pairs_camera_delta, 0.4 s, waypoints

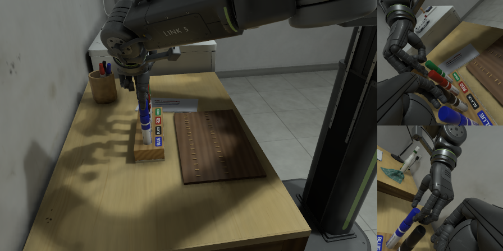R -114 -122 686, -8 98 18, -46 12 -88, 0, tips 18 37 67, 15 39 104, 5 36 63, -8 34 56, -19 32 50. L -104 -58 627, 1 85 53, 18 52 -84, 31, tips 12 -17 105, 20 -60 105, 6 -62 105, -8 -34 55, -18 -32 50. Base. Camera 1195, -1 -84 -54

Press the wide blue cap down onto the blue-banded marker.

R: position x=+4 y=+18 z=-29 thumb thumb_x=+0 thumb_y=+0 thumb_z=+0 index index_x=+0 index_y=+1 index_z=+1 middle middle_x=+0 middle_y=+0 middle_z=+0 ring ring_x=+0 ring_y=+0 ring_z=+0 little little_x=+0 little_y=+0 little_z=+0 | L: position x=+40 y=-4 z=-38 rotation rx=-0.6 ry=-21.3 rz=-13.6 grip=+1 thumb thumb_x=+0 thumb_y=+0 thumb_z=+0 index index_x=+0 index_y=-1 index_z=+1 middle middle_x=+0 middle_y=+0 middle_z=+0 ring ring_x=+0 ring_y=+0 ring_z=+0 little little_x=-1 little_y=+0 little_z=-1 | base forward=+0 left=+0 turn_left=+0.0
